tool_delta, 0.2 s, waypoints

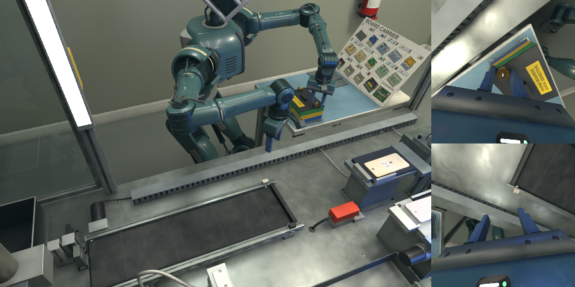R 191 735 767, -1 100 0, -55 -1 -84, 60. L 438 823 1107, 0 100 0, -89 0 46, 32. Base. Camera 894, -1 69 72, 100 1 0

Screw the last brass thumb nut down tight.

R500500500500500500500 L500500500500500500489 B500500500
